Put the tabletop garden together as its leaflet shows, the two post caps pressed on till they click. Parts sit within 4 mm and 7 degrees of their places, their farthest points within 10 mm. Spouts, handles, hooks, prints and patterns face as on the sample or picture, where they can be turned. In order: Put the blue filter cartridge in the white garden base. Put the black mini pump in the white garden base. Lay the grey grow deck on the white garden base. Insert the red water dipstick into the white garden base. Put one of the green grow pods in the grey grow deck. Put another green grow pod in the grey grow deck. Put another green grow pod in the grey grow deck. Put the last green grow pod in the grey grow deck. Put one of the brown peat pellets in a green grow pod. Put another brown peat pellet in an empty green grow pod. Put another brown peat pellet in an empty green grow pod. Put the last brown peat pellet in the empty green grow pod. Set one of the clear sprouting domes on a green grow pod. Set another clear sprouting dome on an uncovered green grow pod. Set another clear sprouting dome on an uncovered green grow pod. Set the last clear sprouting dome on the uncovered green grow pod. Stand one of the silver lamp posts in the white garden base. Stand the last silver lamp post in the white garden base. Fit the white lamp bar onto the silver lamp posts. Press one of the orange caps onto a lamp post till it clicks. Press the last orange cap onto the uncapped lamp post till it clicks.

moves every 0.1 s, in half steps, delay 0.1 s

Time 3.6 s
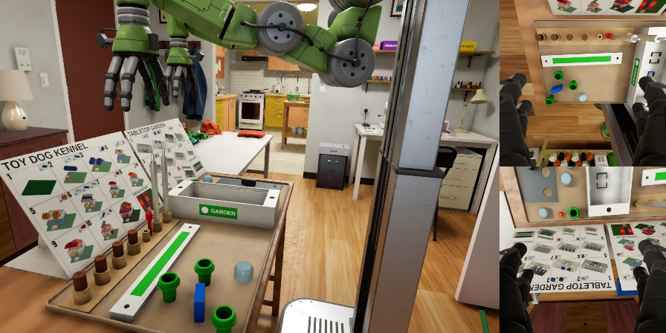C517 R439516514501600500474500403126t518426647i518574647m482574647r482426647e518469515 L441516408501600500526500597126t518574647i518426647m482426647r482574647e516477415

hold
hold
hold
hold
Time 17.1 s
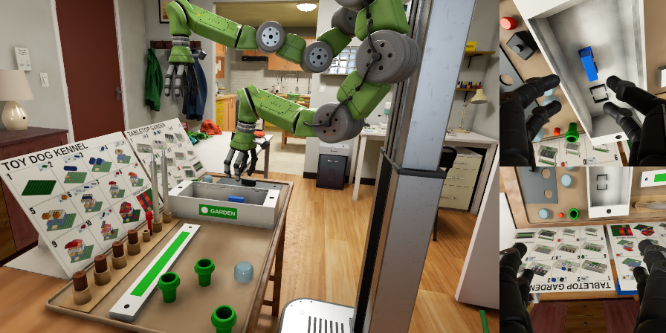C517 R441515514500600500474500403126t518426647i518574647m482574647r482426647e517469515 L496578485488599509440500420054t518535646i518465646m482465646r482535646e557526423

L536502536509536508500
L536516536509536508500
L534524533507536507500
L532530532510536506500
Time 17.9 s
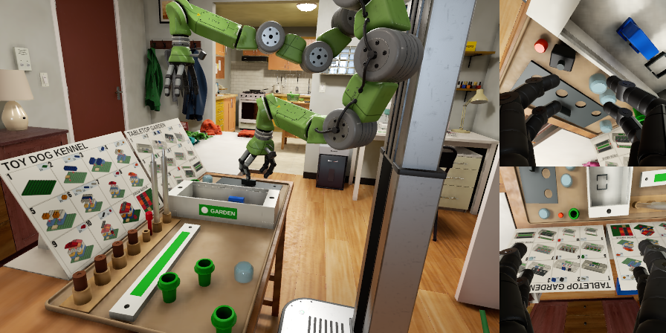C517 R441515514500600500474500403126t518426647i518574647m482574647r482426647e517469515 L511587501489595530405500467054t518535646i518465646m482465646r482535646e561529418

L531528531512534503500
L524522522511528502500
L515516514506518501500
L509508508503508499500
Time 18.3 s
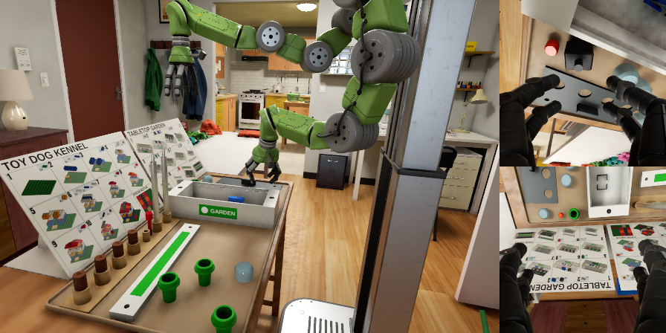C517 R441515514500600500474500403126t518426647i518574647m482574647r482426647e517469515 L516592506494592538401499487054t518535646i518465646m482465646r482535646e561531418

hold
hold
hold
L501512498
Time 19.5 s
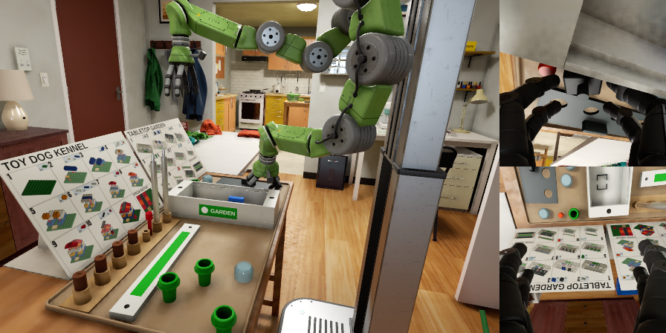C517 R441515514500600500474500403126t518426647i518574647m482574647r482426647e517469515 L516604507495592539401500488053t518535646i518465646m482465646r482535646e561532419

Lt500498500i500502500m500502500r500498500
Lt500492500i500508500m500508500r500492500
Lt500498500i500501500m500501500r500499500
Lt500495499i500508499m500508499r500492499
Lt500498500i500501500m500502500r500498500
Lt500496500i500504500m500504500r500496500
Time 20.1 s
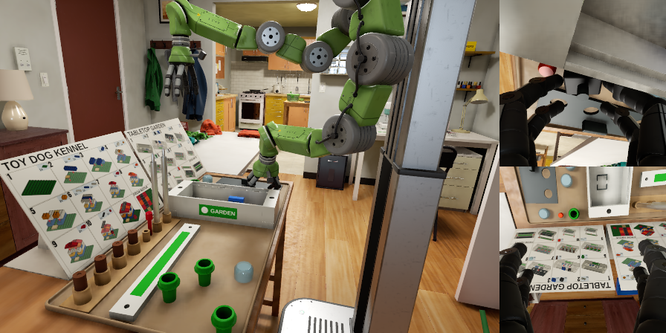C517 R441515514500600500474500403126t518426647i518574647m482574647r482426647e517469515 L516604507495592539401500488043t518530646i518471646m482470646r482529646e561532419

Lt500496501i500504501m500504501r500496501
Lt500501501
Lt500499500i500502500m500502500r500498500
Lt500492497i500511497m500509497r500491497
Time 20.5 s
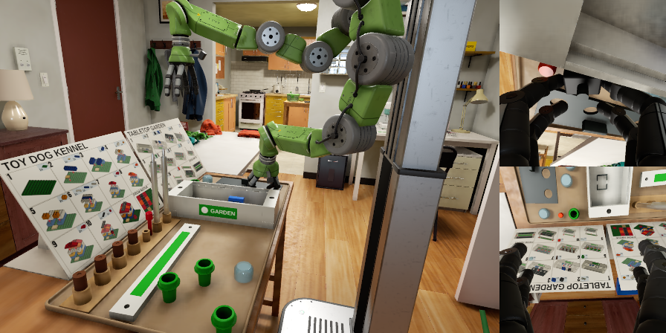C517 R441515514500600500474500403126t518426647i518574647m482574647r482426647e517469515 L516604507495592539401500488041t518529647i518472647m482475647r482525647e561532419

Lt500485495i500519494m500517494r500482494
Lt500483494i500523492m500520492r500480492
L501496498t500484495m500514495r500486495
L501482498500502500500t500482495i500525492m500509497r500491497
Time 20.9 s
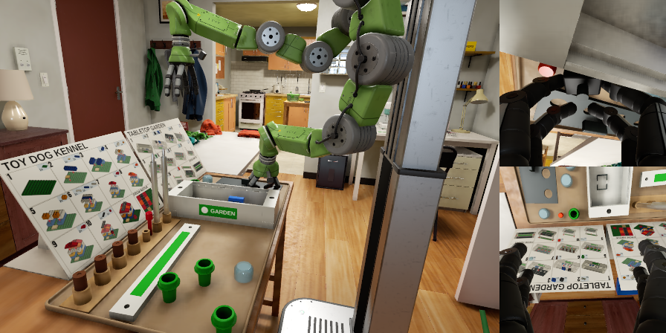C517 R441515514500600500474500403126t518426647i518574647m482574647r482426647e517469515 L516604507495592539401500488037t518526646i518473646m482493640r482507640e561532419

L500462500500504500500t500483495i500524492m500503500r500497500
L494442499500510500500t500485496i500522494m500500501r500500501
L485432493500518500500t500488497i500518495m500497502r500503502
L471430489500522500500t500490498i500515497m500494503r500506503
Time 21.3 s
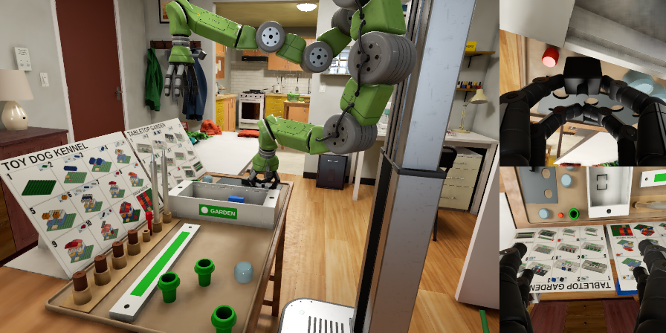C517 R441515514500600500474500403126t518426647i518574647m482574647r482426647e517469515 L514593506498592539400500496037t518526646i518473646m482492641r482507641e561531419

L456434484500524500500t500492498i500512497m500492503r500508503
L434442478500528500500t500494499i500509498m500491503r500509503
L415450471500530500500t500495499i500507498m500492502r500508502
L405462467497522501500m500494501r500506501
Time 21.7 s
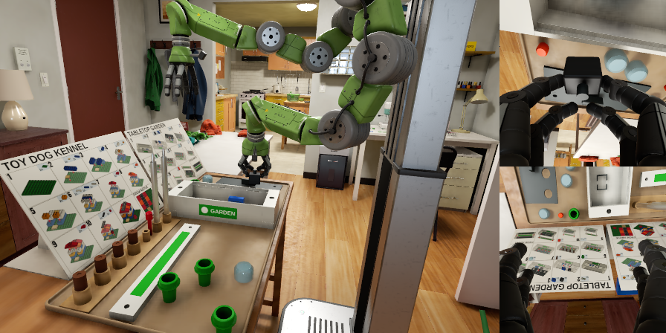C517 R441515514500600500474500403126t518426647i518574647m482574647r482426647e517469515 L501580501507592539401500516038t518527647i518473647m482483645r482516645e554529425

L400474464497512501500m500497500r500503500
L398484463t500492498i500511497m500503499r500498499
L403494464t500488497i500516496m500508498r500492498
L418510469t500486496i500519495m500511497r500489497
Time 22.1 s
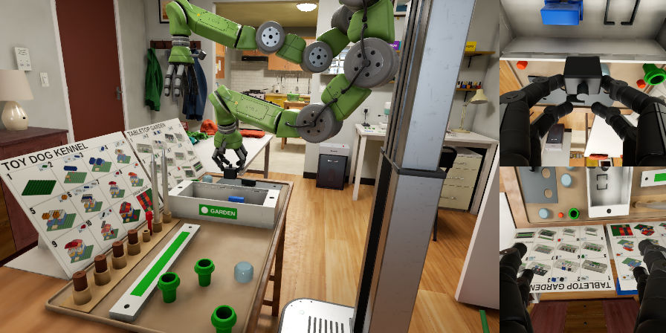C517 R441515514500600500474500403126t518426647i518574647m482574647r482426647e517469515 L481576494509592538402500522038t518527647i518473646m482482645r482518645e540526431

L438524476t500487496m500508497r500492497
L466530486t500489497i500515496m500501499r500499499
L489526495t500492498i500512498m500495502r500505502
L501514498t500494498i500509498m500492503r500508503
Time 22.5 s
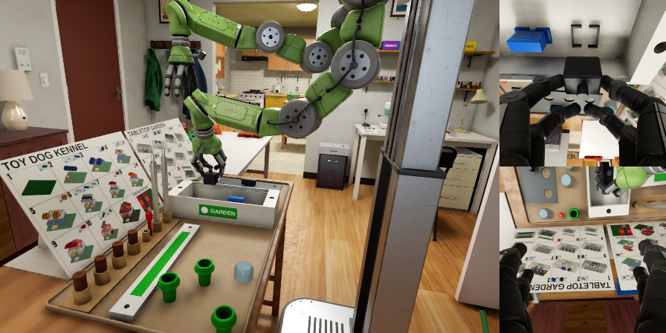C517 R441515513500600500474500403126t518426647i518574647m482574647r482426647e517469515 L469582489509592538402501522037t518526647i518473647m482490642r482510642e534525433

L503502499t500495499i500508499m500492503r500508503
Lt500496499i500507499m500493502r500507502
Li500507498m500496501r500504501
L502500501502500501500t500494498i500510497m500500499r500499499
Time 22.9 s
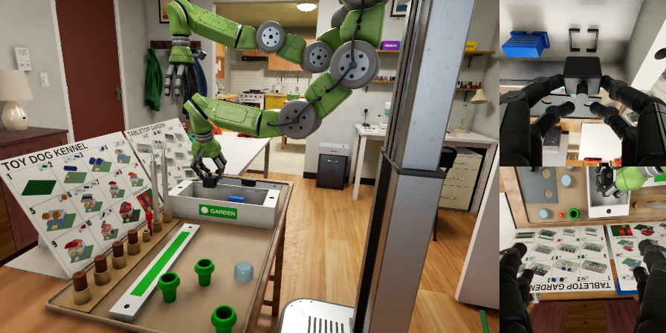C517 R441515513500600500474500403126t518426647i518574647m482574647r482426647e517469515 L469583489508592538402500522039t518527647i518472647m482480645r482519646e534525432

L503512499505500503500t500492498i500513497m500504499r500496499
L502528497509500505500t500490497i500514496m500507498r500493498
L503546495515502507500t500487496i500517495m500509497r500492497
L503556495518502509500t500488497m500506498
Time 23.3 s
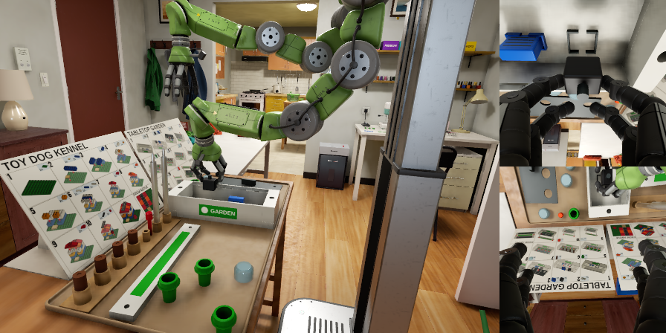C517 R441515514500600500474500403126t518426647i518574647m482574647r482426647e517469515 L469587489506590542402496522038t518526647i518473647m482485644r482515644e536527431

L505552496516500508500t500490497i500515496m500501499r500498499
L503542495512500507500t500491498i500513497m500497501r500502501
L502528497507500504500t500492498i500511497m500495502r500505502
L503516499t500493498m500495502r500505502
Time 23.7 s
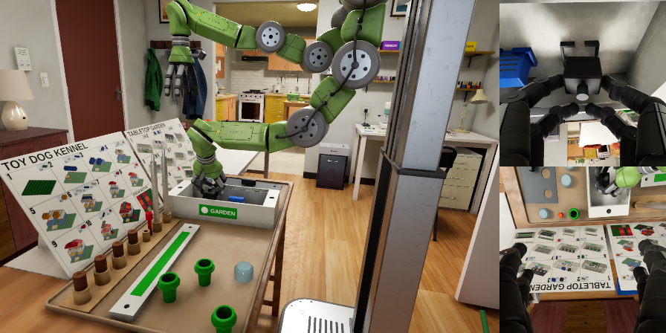C517 R441515513500600500474500403126t518426647i518574647m482574647r482426647e517469515 L469598488502586552403489522038t518526647i518473647m482487643r482512643e539530428

L506504494i500510497r500504501
L511502490i500510498r500503501
L506504494494500499500t500492498i500511497m500501500r500501500
L500508504489500495500t500490498i500514497m500503499r500497499
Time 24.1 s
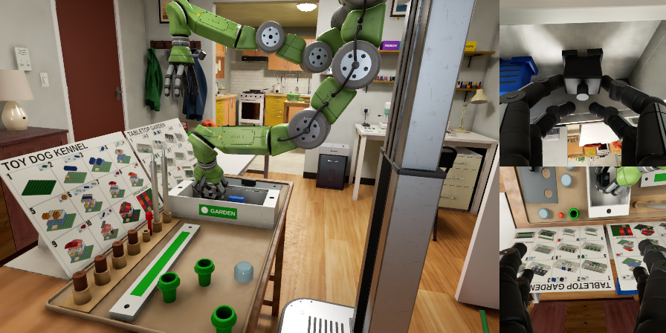C517 R441515513500600500474500403126t518426647i518574647m482574647r482426647e517469515 L470600487502586551403490522038t518527647i518473647m482483645r482517645e539530428

L497512512480500490500t500489497i500516496m500505498r500495498
L495514516474500489500
L496506510484500492500i500514496m500501499r500498499
L501500503t500491498i500512497m500498501r500502501
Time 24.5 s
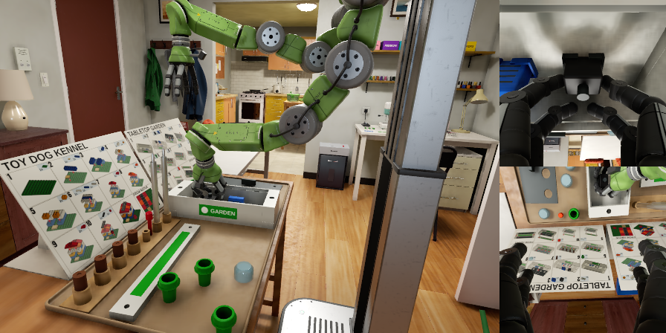C517 R441515514500600500474500403126t518426647i518574647m482574647r482426647e517469515 L469603489508592539403499523037t518526647i518473647m482488643r482513643e532527433

Lt500492498i500511497m500496501r500503501
Lt500493498r500504501
Lt500495499i500508499m500498501r500502501
Lt500498500i500503500m500501500r500499500
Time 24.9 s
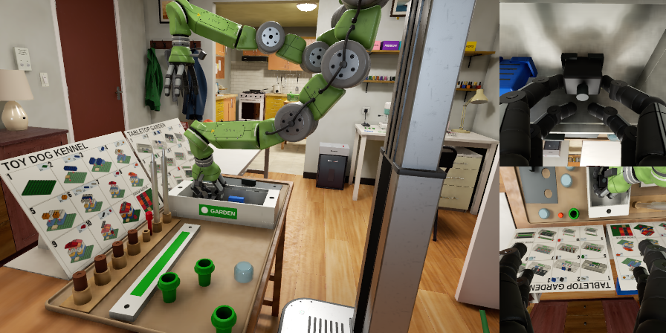C517 R441515513500600500474500403126t518426647i518574647m482574647r482426647e517469515 L469603489509592538403500523038t518527647i518473647m482484644r482515644e532527433

L502498501t500501500i500499500
Li500499500m500501499r500499499
Lt500502500i500498500m500499500r500501500
Lt500502500i500498500m500497500r500503500
Lt500505500i500494500m500491501r500509501
R504500500t500503500i500498500m500498500r500502500 L503496499t500506500i500494500m500485502r500515502
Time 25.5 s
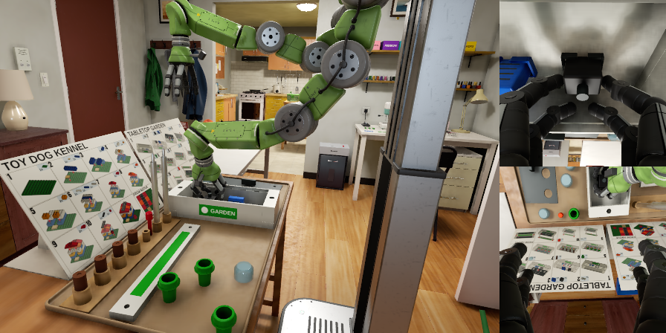C517 R441515514500600500474500403126t518426647i518574647m482574647r482426647e517469515 L469603489509592538403500523044t518529647i518470647m482484644r482516644e532527433

R511510505t500508500i500492500m500492500r500508500 L503484499t500504500i500496500m500486502r500514502
R523522509t500512500i500488500m500488500r500512500 L501466498497500501500t500501500i500500499m500489502r500511502
R539542517t500511500i500489500m500489500r500511500 L501448494497498501500i500501500
R553562525t500508500i500489500m500489500r500511500 L501436484497496501500
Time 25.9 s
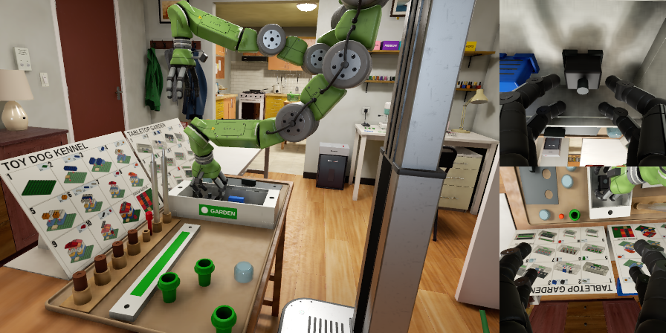C517 R445521515500600500474500403108t518438647i518562647m482562647r482438647e521474516 L469596489508592537402500522052t518534647i518466646m482468646r482532646e533527433

R561576531500502500500t500506500i500489500m500489500r500511500 L500444458494492501500r500502500
R565580531t500504500i500489500m500489500r500511500 L499460433490488501500m500499500
R567584532t500505500i500489500m500489500r500511500 L496476411486484501500
R565584531t500507500i500489500m500489500r500511500 L493486397485482502500
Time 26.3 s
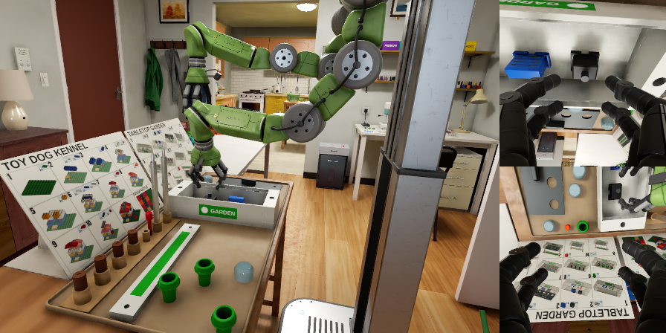C517 R457536522499600500473500404091t518444647i518551647m482551647r482449647e535490518 L468587478505594533401500515051t518534647i518466647m482467646r482533646e538527428

R564584530t500508500i500489500m500489500r500511500 L493492390485482502500
R564584530500502500500t500509500i500489500m500489500r500511500 L494496391484482499500
R565582531t500509500i500488500m500488500r500512500 L494496391484482499500
R564584533t500509500i500488500m500488500r500512500 L493496390483482501500
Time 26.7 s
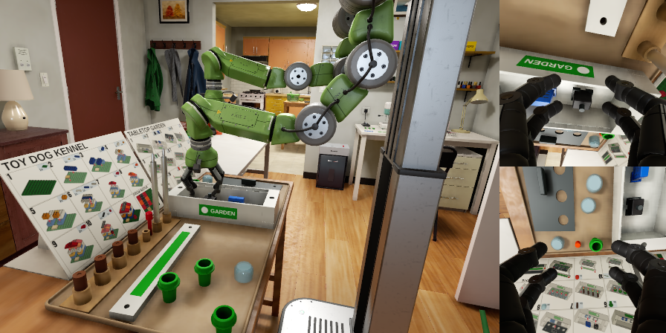C517 R473557529499600500472499404066t518455647i518537647m482537647r482463647e550503520 L466585451500598521400500500051t518534647i518466647m482467646r482534646e543527423

R564584533t500508500i500488500m500488500r500512500 L494496391482482498500
R565584531t500510500i500494500m500494500r500506500 L494496388482480498500
R565582531500502500500t500512499i500494499m500494499r500506499 L493496390482480498500
R565582531t500512500i500496500m500496500r500504500 L494498395483482497500
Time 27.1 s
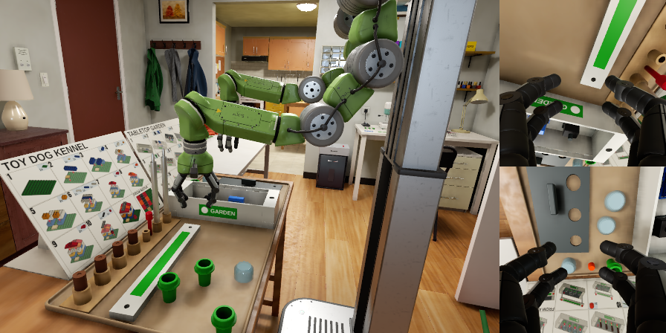C517 R487576537500600499472499404044t518467647i518527647m482527647r482473647e563513521 L465584426498600509401500485051t518534647i518466647m482467646r482534646e543527420

R564580530t500503499i500493498m500493498r500507498 L496498408485486498500
R562578529t500513496i500476492m500476492r500524492 L498498423487488499500
R553568525t500504500i500499500m500499500r500501500 L498496447491490499500
R543556522503502499500t500509498i500491497m500491497r500509497 L498498468496494500500
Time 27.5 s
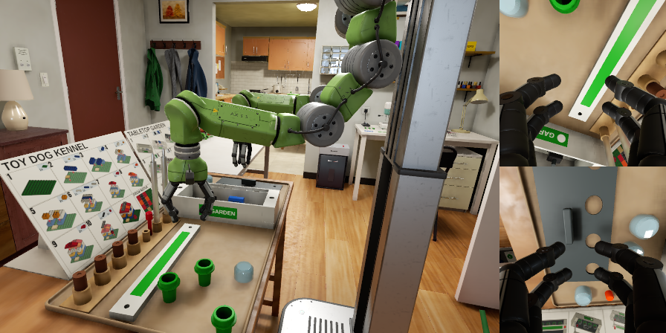C517 R499593543500600499472499404016t518479645i518511643m482511643r482489643e572519520 L464584409499600501403500475051t518534647i518466647m482467646r482534646e541526418

R531536514t500498502i500512504m500512504r500488504
R521522508i500508502m500508502r500492502 L502500497498500499500
R510510504
hold
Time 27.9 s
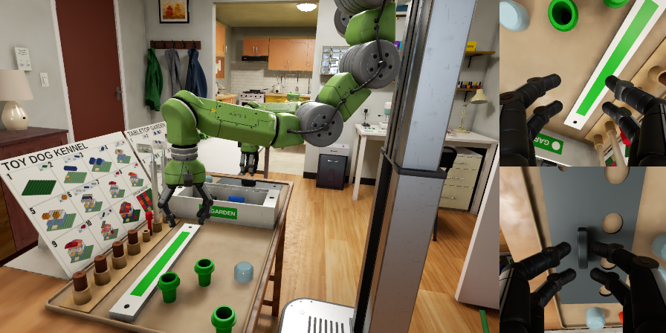C517 R504599545500600500471500404027t518478646i518521646m482521646r482479646e575521519 L464584408500600500403500475051t518534647i518466647m482467646r482534646e540526418

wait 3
R502498501
hold
R502498501
hold
hold
R500508500
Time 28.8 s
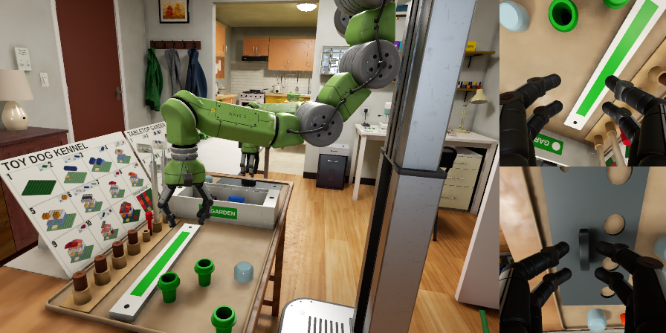C517 R504599545500600500471500404029t518477646i518523646m482523646r482477646e575521519 L464584408500600500403500475051t518534647i518466647m482467646r482534646e540526418

R498518499
R497532498499500502500
R498540499
R500532500
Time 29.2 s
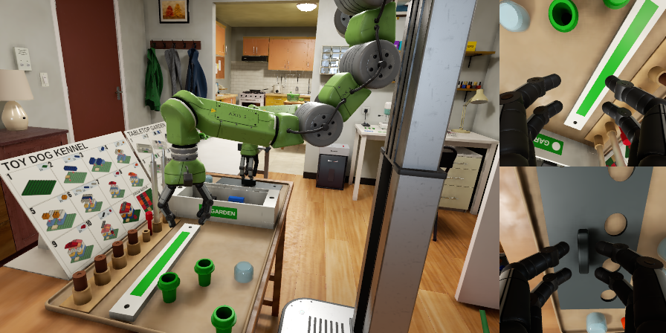C517 R503604545500600500471500404029t518477646i518523646m482523646r482477646e573522520 L464584408500600500403500475051t518534647i518466647m482467646r482534646e540526418

R502518501500500500500
R503508499
hold
hold
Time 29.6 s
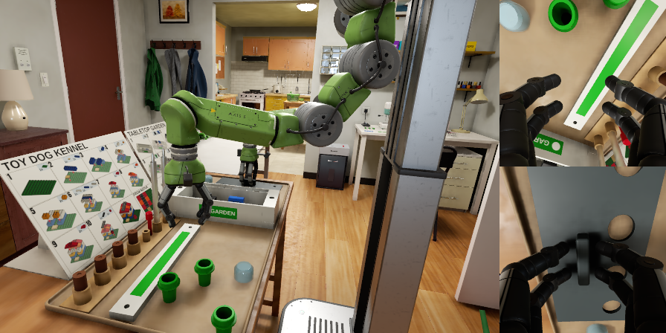C517 R503608545500600500471500404029t518477646i518523646m482523646r482477646e573523520 L464584408500600500403500475051t518534647i518466647m482467646r482534646e540526418

Rt500503500i500498500m500498500r500502500
Rt500508500i500492500m500492500r500508500
Rt500512500i500489500m500489500r500511500
Rt500503500i500497500m500497500r500503500
Rt500510496i500486495m500486495r500514495
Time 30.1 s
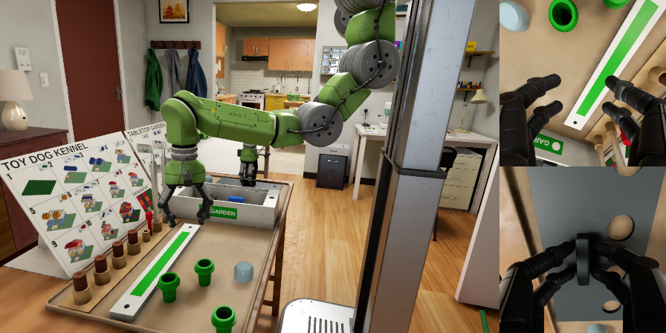C517 R503608545500600500471500404014t518486647i518515647m482515647r482485647e573523520 L464584408500600500403500475051t518534647i518466647m482467646r482534646e540526418

Rt500520490i500472485m500471485r500528485
Rt500530482i500459473m500459473r500540473
Rt500532480i500457469m500457469r500542469
R502496501
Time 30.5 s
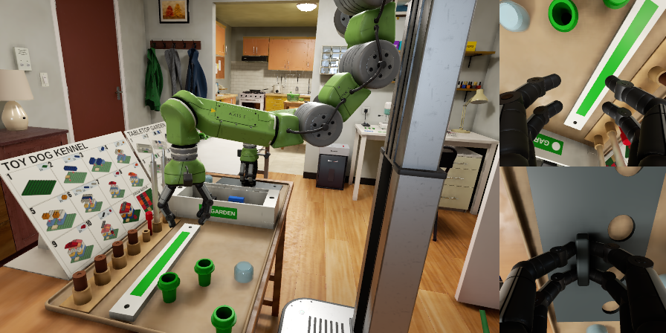C517 R503608545500600500471500404008t518488645i518512645m482512645r482488645e573523520 L464584408500600500403500475051t518534647i518466647m482467646r482534646e540526418

R502482501t500530481
R501466498i500458470m500458470r500541471
R500446493
R498432485500498500500
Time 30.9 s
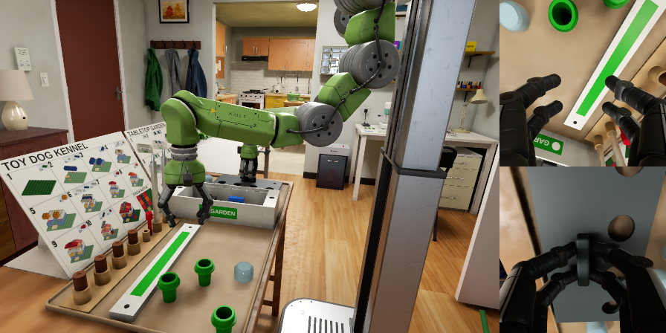C517 R503602545500600500471500404008t518489645i518513645m482512645r482488645e574522520 L464584408500600500403500475051t518534647i518466647m482467646r482534646e540526418

R491428469
R486436454498498499500
R476450431498496499500
R470464411500496500500
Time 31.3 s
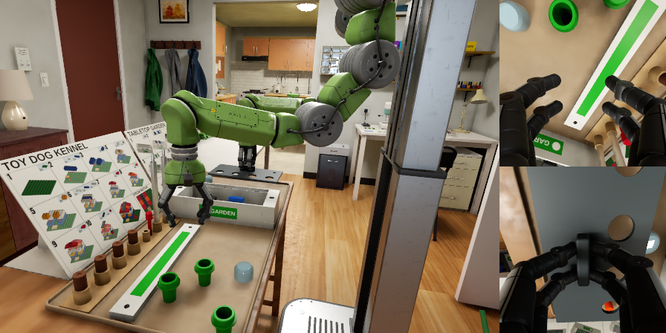C517 R499587532500600500473500404008t518489645i518513645m482512645r482488645e575519518 L464584408500600500403500475051t518534647i518466647m482467646r482534646e540526418

R468478400500496500500
R466490395
R467496393497496501500
R466498395e460496480
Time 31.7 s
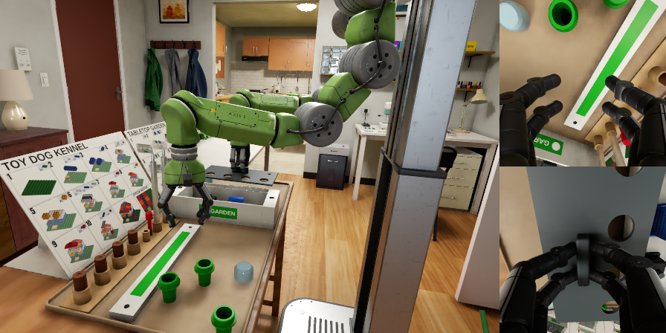C517 R491586509500600500476500403008t518489645i518513645m482512645r482488645e569519515 L464584408500600500403500475051t518534647i518466647m482467646r482534646e540526418

R467498397497496501500e455490477
R469496398
R473496410
R477498430497498501500
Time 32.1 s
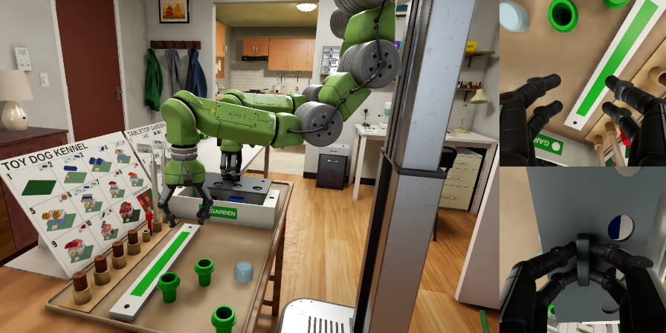C517 R484586488500600500478500403008t518489645i518513645m482512645r482488645e560517509 L464584407500600500403500475051t518534647i518466647m482467646r482534646e540526418

R484496453
R492496471499498502500
hold
R501496498
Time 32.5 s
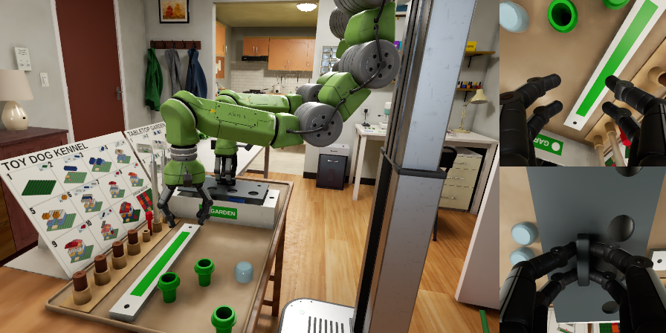C517 R483586483500600500479500402008t518489645i518513645m482512645r482488645e556516506 L464584407500600500403500475051t518534647i518466647m482467646r482534646e540526418

hold
hold
R499500502505500503500
R499504502511500505500 L502498501
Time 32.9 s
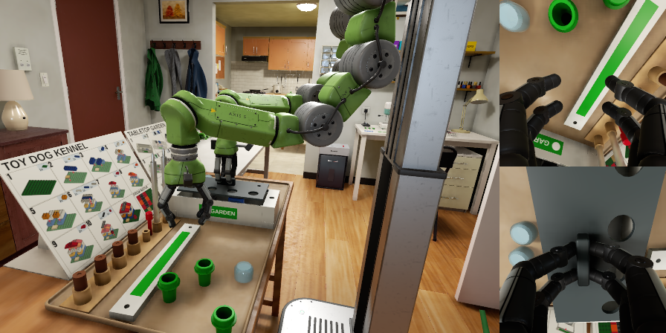C517 R482586483499600501479501402008t518489645i518513645m482512645r482488645e556516506 L464584407500600500403500475051t518534647i518466647m482467646r482534646e540526418

R500508500
R503512499
R505508496502500501500
R506502494
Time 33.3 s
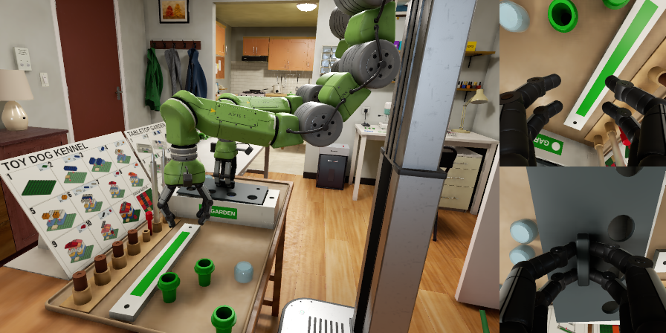C517 R482588482498600505479505402008t518489645i518513645m482512645r482488645e556517505 L464584407500600500403500475051t518534647i518466647m482467646r482534646e540526418

R506500499497500501500
R504504500494500499500
R502508504492500498500
R500512504491500499500
